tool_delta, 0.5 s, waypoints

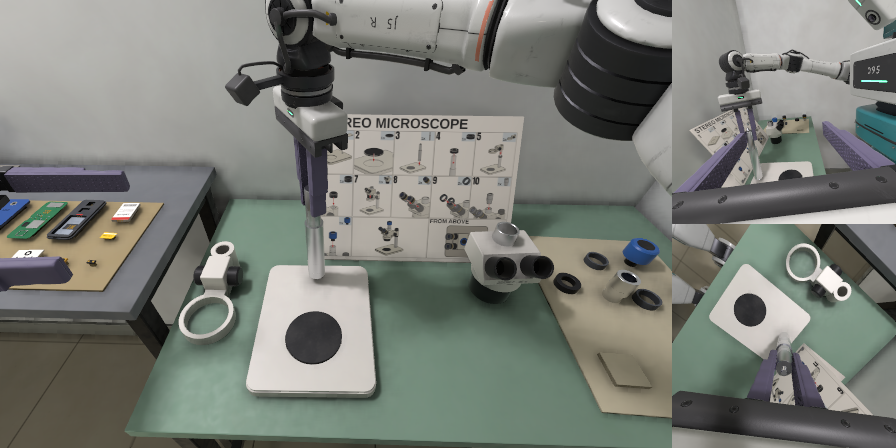R -36 317 412, 0 100 0, -49 0 87, 24. L -252 213 249, 99 7 11, 11 -1 -99, 128. Base. Camera 1246, 0 66 75, 100 0 0

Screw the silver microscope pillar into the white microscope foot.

R500500508500499533476 L500501500 B499500500
